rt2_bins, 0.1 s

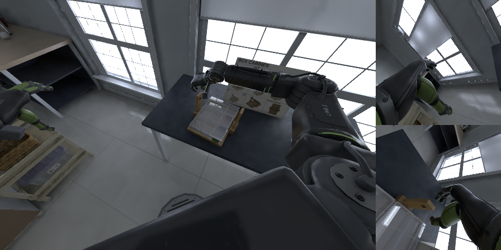R 614 -291 201, 28 -37 -89, 76 65 -3, 48, tips 15 15 124, 24 78 125, 6 78 125, -10 40 66, -21 39 59. L 521 310 357, 56 -12 -82, -80 17 -57, 96, tips 15 20 118, 21 -114 120, 4 -114 121, -13 -115 117, -28 -112 97. Base. Camera 93 -24 660, 56 -20 -81, -34 -94 0

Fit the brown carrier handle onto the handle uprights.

0 120 113 129 134 129 120 127 128 128 128 128 128 128 128 128 128 128 128 128 128 128 128 128 128 128 128 128 128 0 128 128 128 128 128 128 128 128 128 128 128 128 128 128 128 128 128 128
